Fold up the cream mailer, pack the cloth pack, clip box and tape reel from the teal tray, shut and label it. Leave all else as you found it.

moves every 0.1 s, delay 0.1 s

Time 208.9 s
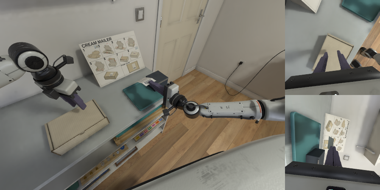C548 R505599366439512579492401510000e613559293 L421599325499599513597504478035e380542255 E482548

R457501472500499500500 L476500491499473499494
R457500471 L476499491499473499500
R456500471500499500500e468523512 L476500491499473499494
R456500471500498500500e464523511 L476500490500472499500
R457500471e462523508 L477500490500472498489
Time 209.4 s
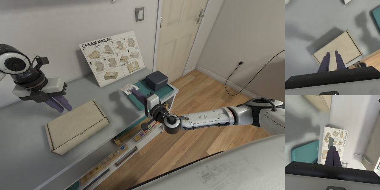C548 R483599352438512578492401509000e598572300 L409599320495599510597502525023e376542248 E482548

R457500470e459524505 L477501491500473498500
R457500471500499500500e457523502 L478502492500475499500
R457500471e456521500 L487501495500485500500
R457500471500499500500e454519497 L496500498500495500500
R456500471e454518493
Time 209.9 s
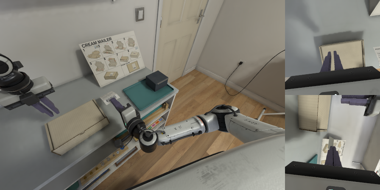C548 R457599334437512577492401509000e575585302 L398599316493599508576500565012e372542242 E482548

R456500471500499500500e453516490
R457501471e454513489
R457503471500499500500e455510486
R457505471e456508482
R460506473499499500500e460506481
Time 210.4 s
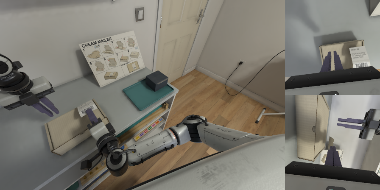C548 R433600318436512576492401509000e548593296 L398599316493599508576500565012e372543242 E482548

R476504483e476503489
hold
R500500500
hold
R500502500
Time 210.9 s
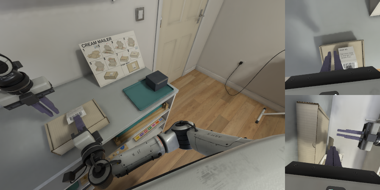C548 R424601311436512576492401509000e537594290 L398599316493599508576500565012e372542242 E482548

R500511500
R500521500 L502501503
R499523500 L514507514
R500520500 L526514526
R500511500 L528518528
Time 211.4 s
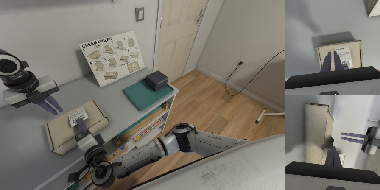C548 R424609312436512575492401509000e537596289 L402601320493599508576500565012e374543245 E482548

L523520524
R500500500 L513522514
R500500500 L505523504
L500520500e500505498
L500515500
